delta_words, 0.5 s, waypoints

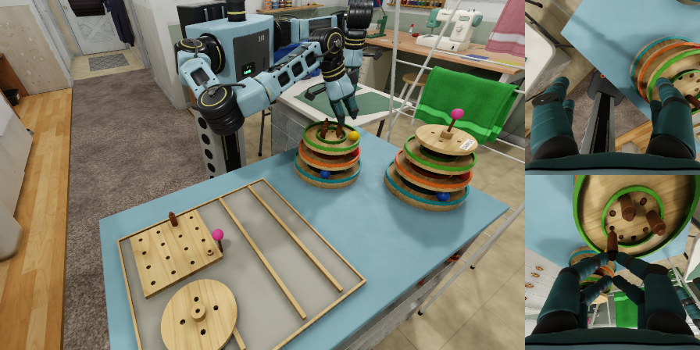R 240 343 684, 40 91 3, -7 0 100, 6, tips 19 -11 131, 19 11 131, -19 8 129, -19 -8 129. L 288 332 881, 0 100 0, -23 0 -97, 112, tips 19 66 131, 19 -66 131, -19 -66 131, -19 66 131. Base. Camera 555, -2 63 77, 100 3 0

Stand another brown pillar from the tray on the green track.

R down 17 near 2 close 6t500502499i500495499m500500500r500500500 L right 0
